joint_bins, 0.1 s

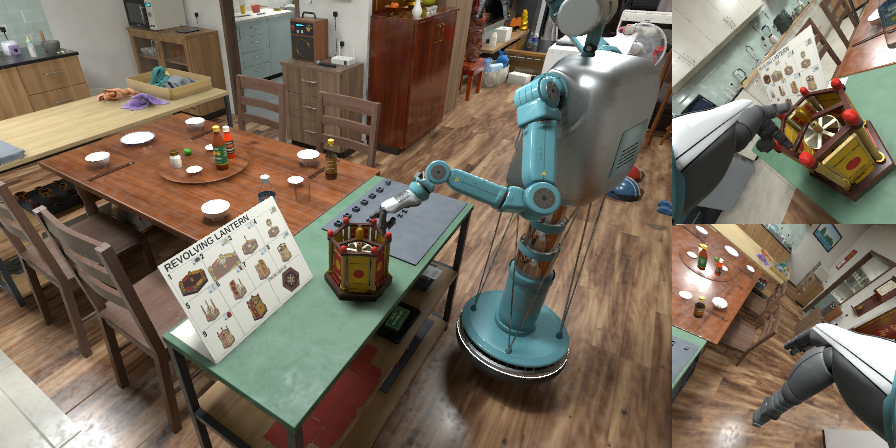R joints 121 21 -60 83 77 -115 57, 460 -109 691, 0 0 -100, 100 0 0, 96, tips 15 -12 123, 21 106 124, 4 106 125. L joints -34 24 57 115 15 -68 42, 170 677 214, 5 17 -98, -30 -94 -18, 0, tips 52 -87 90, 16 -56 127, 6 -43 74. Torso joints 403. Base. Camera -550 1433 927, 65 -51 -55, -62 -79 0

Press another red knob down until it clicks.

128 128 128 128 128 128 128 255 128 128 128 128 128 128 128 128 128 128 128 128 128 128 127 128 0 128 128 128 128 126 129 128 128 128 128 128 128 128
